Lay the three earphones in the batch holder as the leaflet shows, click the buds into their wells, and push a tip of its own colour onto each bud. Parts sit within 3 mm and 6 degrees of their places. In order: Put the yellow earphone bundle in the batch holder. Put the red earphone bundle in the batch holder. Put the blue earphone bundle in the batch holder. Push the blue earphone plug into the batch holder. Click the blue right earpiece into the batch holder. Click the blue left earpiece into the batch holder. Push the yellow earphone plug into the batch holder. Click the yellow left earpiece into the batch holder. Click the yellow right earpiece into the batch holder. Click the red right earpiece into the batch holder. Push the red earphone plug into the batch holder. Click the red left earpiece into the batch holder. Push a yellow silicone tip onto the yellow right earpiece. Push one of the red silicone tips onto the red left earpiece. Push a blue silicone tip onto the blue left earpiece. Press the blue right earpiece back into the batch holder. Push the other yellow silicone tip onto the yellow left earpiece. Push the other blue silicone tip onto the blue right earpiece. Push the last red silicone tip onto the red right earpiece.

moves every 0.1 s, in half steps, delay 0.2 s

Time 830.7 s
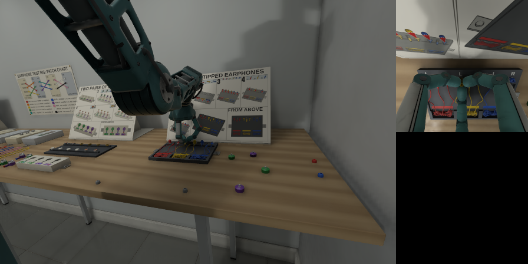C517 R482558411502600503566501425007t500488636i510505636m490506636e474503332

Rm503496497
Rm503496497
R500506500m503496498
Rm503496498
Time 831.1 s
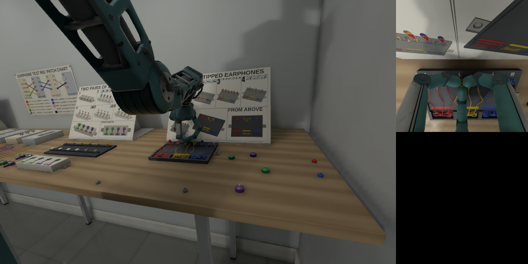C517 R482558411502600504566502425007t500488636i510506636m490506635e475503333

Rm503496497
Rm503496497
Rm503496497
Rm503496498
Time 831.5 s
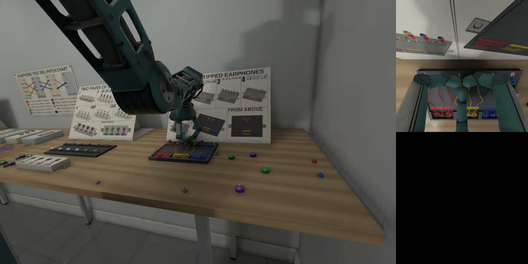C517 R482559411502600504566502425007t500488636i510506636m490506635e475503333

R498500500m503496498
R499496502m503496498
R499500502m503496498
R499504502m503496497
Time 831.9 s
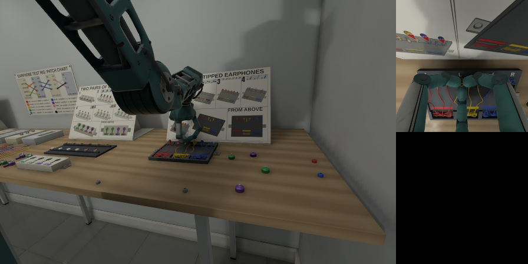C517 R482558411502600503566501425007t500488636i510506636m490506635e475503333

R500506500m503496497
R500506498m503496498
Rm503496498
Rm503496498
